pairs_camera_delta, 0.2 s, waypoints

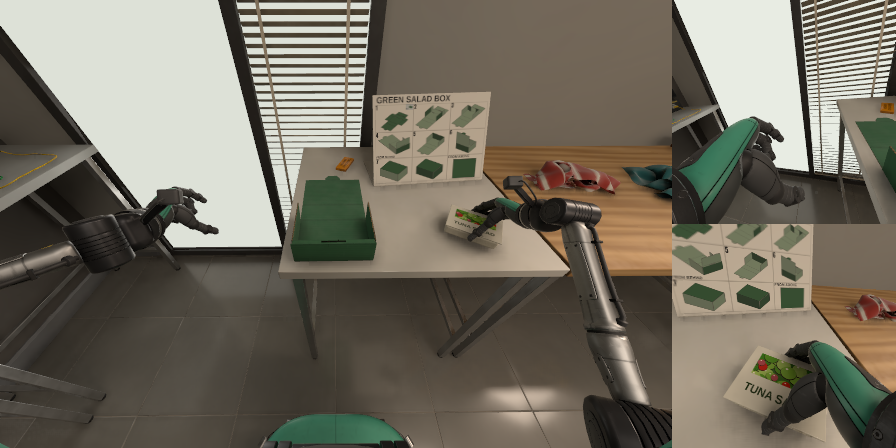R 386 0 628, -41 48 78, 48 -62 63, 96, tips 14 -8 124, 21 105 124, 4 101 125, -12 103 122, -28 110 99. L -300 -23 520, 30 22 93, 49 80 -35, 51, tips 15 -1 124, 15 -92 126, 6 -44 74, -10 -41 66, -22 -39 60. Base. Head 0 39. Camera 1337, 0 -72 -70

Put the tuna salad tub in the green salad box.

R: position x=+0 y=-12 z=-12 rotation rx=+0.1 ry=-0.2 rz=-0.1 grip=-15 thumb thumb_x=-2 thumb_y=+26 thumb_z=+3 index index_x=+0 index_y=-10 index_z=+2 middle middle_x=+1 middle_y=-12 middle_z=+0 ring ring_x=+0 ring_y=-3 ring_z=+1 little little_x=-1 little_y=+0 little_z=+0 | L: position x=+0 y=+0 z=+0 thumb thumb_x=+0 thumb_y=+0 thumb_z=+0 index index_x=+0 index_y=+0 index_z=+0 middle middle_x=+0 middle_y=+0 middle_z=+0 ring ring_x=+0 ring_y=+1 ring_z=+1 little little_x=+1 little_y=+0 little_z=-1 | base forward=+0 left=+0 turn_left=+0.0
